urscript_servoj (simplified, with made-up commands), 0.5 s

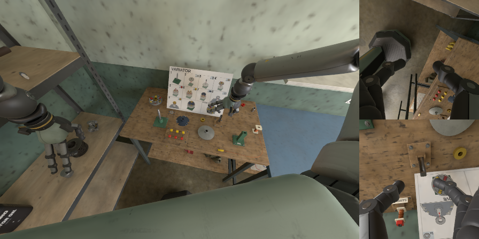R joints -59 132 32 102 -46 4 72, 557 -376 948, 18 -2 -98, 39 92 5, 47, tips 0 -33 145, 23 101 130, 0 31 146, -23 101 130. L joints 139 66 -133 128 -81 15 -42, 405 349 1077, 1 0 -100, 99 -14 1, 44, tips 0 32 145, 23 -103 129, 0 -30 146, -23 -103 129. Torso joints 797. Base. Head -10 53. Camera 128 -13 1516, 59 -11 -80, -18 -98 0
right: servoj([-1.0366, 2.3026, 0.5499, 1.7775, -0.8113, 0.0731, 1.2579])
right: rq_move(161)
right: set_thumb([0.000, -0.033, 0.145])
right: set_index([0.023, 0.101, 0.130])
right: set_middle([0.000, 0.031, 0.146])
right: set_ring([-0.023, 0.101, 0.130])
left: servoj([2.4206, 1.1530, -2.3233, 2.2394, -1.4122, 0.2637, -0.7260])
left: rq_move(166)
left: set_thumb([0.000, 0.032, 0.145])
left: set_index([0.023, -0.103, 0.129])
left: set_middle([0.000, -0.030, 0.146])
left: set_ring([-0.023, -0.103, 0.129])
set_torso([0.797])
set_base([0.000, 0.000, 0.0000])
set_head([-0.1763, 0.9194])

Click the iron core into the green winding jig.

right: servoj([-1.1209, 2.3391, 0.5593, 1.7419, -0.7588, 0.0439, 1.2746])
right: rq_move(186)
right: set_thumb([0.000, -0.027, 0.145])
right: set_index([0.023, 0.103, 0.129])
right: set_middle([0.000, 0.024, 0.146])
right: set_ring([-0.023, 0.103, 0.129])
left: set_thumb([0.000, 0.031, 0.145])
left: set_index([0.023, -0.103, 0.128])
set_base([0.000, 0.000, 0.0003])
